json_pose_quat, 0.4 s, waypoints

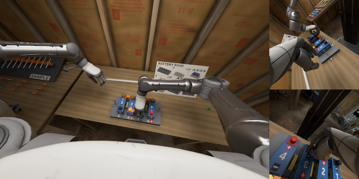R 381 -15 128, 1 0 -100, -98 17 -1, 12, tips 16 36 133, 29 65 134, 5 63 134, -11 44 66. L 507 299 262, 0 -1 -100, 20 98 -1, 28, tips 15 -28 134, 26 -72 135, 7 -73 135, -11 -44 71. Base. Head 5 55. Camera 130 9 761, 57 5 -82, 9 -100 0
{"right": {"position": [0.381, -0.015, 0.128], "rotation": [0.002, -0.643, 0.766, -0.003], "gripper": 0.012, "thumb": [0.016, 0.036, 0.133], "index": [0.029, 0.065, 0.134], "middle": [0.005, 0.063, 0.134], "ring": [-0.011, 0.044, 0.066]}, "left": {"position": [0.507, 0.299, 0.262], "rotation": [0.001, 0.099, 0.995, -0.003], "gripper": 0.028, "thumb": [0.015, -0.028, 0.134], "index": [0.026, -0.072, 0.135], "middle": [0.007, -0.073, 0.135], "ring": [-0.011, -0.044, 0.071]}, "base": [0.000, 0.000, 0.000], "head": [0.093, 0.961]}

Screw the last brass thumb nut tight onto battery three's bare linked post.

{"right": {"position": [0.379, -0.016, 0.129], "rotation": [0.002, -0.269, 0.963, -0.002], "gripper": 0.000, "thumb": [0.019, 0.065, 0.120], "index": [0.023, 0.052, 0.129], "middle": [0.006, 0.052, 0.128], "ring": [-0.011, 0.045, 0.062]}, "left": {"position": [0.506, 0.300, 0.262], "rotation": [0.001, 0.101, 0.995, -0.002], "middle": [0.006, -0.073, 0.135], "ring": [-0.011, -0.044, 0.070]}, "head": [0.095, 0.961]}
